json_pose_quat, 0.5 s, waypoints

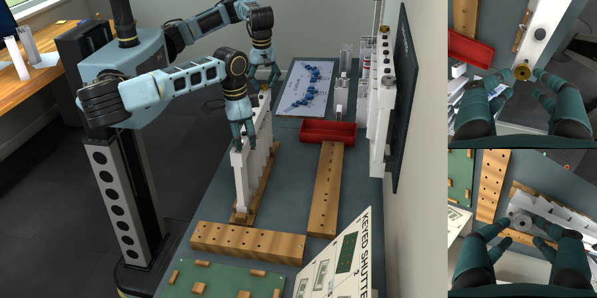R 459 -196 256, 7 4 -100, -41 91 0, 37, tips 19 -26 131, 19 27 131, -19 26 131, -19 -26 131. L 432 158 255, -3 8 -100, -92 -40 0, 33, tips 19 24 131, 19 -25 131, -19 -24 131, -19 24 131. Base. Camera 733 -1052 834, -30 77 -56, 95 30 -10
{"right": {"position": [0.459, -0.196, 0.256], "rotation": [0.038, -0.211, 0.977, 0.010], "gripper": 0.037, "thumb": [0.019, -0.026, 0.131], "index": [0.019, 0.027, 0.131], "middle": [-0.019, 0.026, 0.131], "ring": [-0.019, -0.026, 0.131]}, "left": {"position": [0.432, 0.158, 0.255], "rotation": [0.024, -0.836, 0.546, 0.034], "gripper": 0.033, "thumb": [0.019, 0.024, 0.131], "index": [0.019, -0.025, 0.131], "middle": [-0.019, -0.024, 0.131], "ring": [-0.019, 0.024, 0.131]}, "base": [0.000, 0.000, 0.000]}

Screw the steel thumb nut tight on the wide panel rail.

{"right": {"position": [0.440, -0.186, 0.256], "rotation": [0.026, -0.768, 0.639, 0.032]}, "left": {"position": [0.421, 0.139, 0.255], "rotation": [-0.002, -0.995, -0.087, 0.042], "ring": [-0.019, 0.024, 0.130]}, "base": [0.001, 0.000, 0.000]}
